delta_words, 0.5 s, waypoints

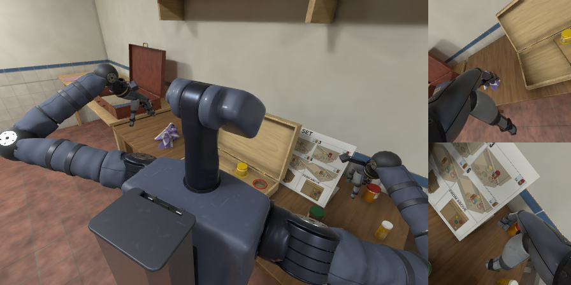R 558 554 595, -1 100 0, 43 0 90, 78, tips 15 0 125, 23 93 125, 6 93 126, -10 40 66, -21 39 59. L -291 353 775, 0 100 0, -48 0 -88, 96, tips 15 12 123, 21 -106 124, 4 -106 125, -13 -107 122, -28 -104 102. Base. Camera 708, 1 51 86, 100 -2 0

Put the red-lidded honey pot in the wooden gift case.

R right 167 down 11 away 85 cw 4 close 1t500500500i500500500m500500500r500500499l501500500 L away 1 B500500500
